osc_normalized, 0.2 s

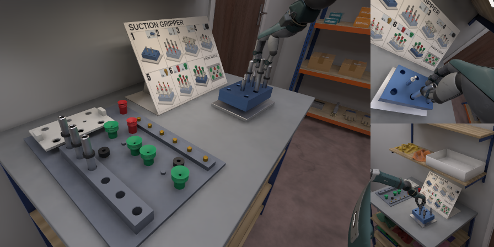R 520 -163 165, 0 0 -100, 93 -37 0, 8, tips 15 36 124, 24 60 125, 6 58 126. Base. Camera 224 507 365, 57 -62 -54, -71 -70 5

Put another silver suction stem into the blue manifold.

[0.001, -0.002, -0.074, 0.000, 0.000, 0.000, 1.00, 0.000, 0.000, 0.000, 0.000, 0.000, 0.000, 0.000, 0.000, 0.000, 0.000, 0.000, 0.000]
